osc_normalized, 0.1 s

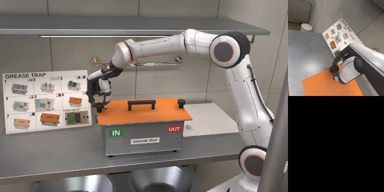R 718 234 221, 0 1 -100, 95 30 0, 15, tips 12 41 177, 30 91 178, 9 63 98, -14 59 88, -31 57 79. Base. Camera -352 786 761, 74 -55 -38, -58 -81 5

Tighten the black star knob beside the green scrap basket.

[0.000, 0.000, 0.000, 0.000, 0.000, 0.000, 0.97, 0.000, 0.000, 0.000, -0.013, 0.004, 0.000, 0.000, 0.000, 0.000, 0.000, 0.000, 0.000, 0.000, 0.000, 0.000, 0.000, 0.000, 0.000]
